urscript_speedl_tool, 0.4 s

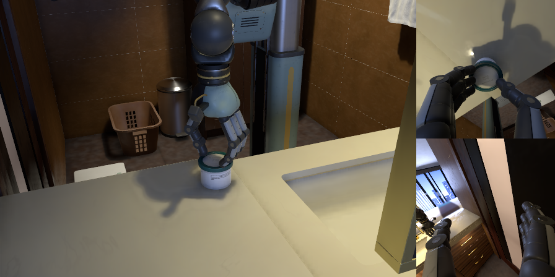R -398 125 1236, -33 7 -94, -91 24 34, 126, tips 0 -75 145, 23 74 147, 0 74 147, -23 74 147. L 3 389 698, 0 100 -1, -89 1 46, 37, tips 0 29 145, 23 -27 147, 0 -26 147, -23 -26 147. Camera 459, -1 46 89, 100 3 0

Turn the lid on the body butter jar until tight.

speedl(in_tool([0.000, 0.000, 0.000, 0.00, 0.00, 0.00]), a=5) # right
rq_move(0) # right
set_thumb([0.000, 0.000, 0.000]) # right
set_index([0.000, 0.000, 0.000]) # right
set_middle([0.000, 0.000, 0.000]) # right
set_ring([0.000, 0.000, 0.000]) # right
speedl(in_tool([0.000, 0.000, 0.007, 0.02, 0.02, 0.36]), a=5) # left
rq_move(160) # left
set_thumb([0.000, 0.000, 0.000]) # left
set_index([0.000, 0.000, 0.000]) # left
set_middle([0.000, -0.003, -0.002]) # left
set_ring([0.000, 0.000, 0.000]) # left
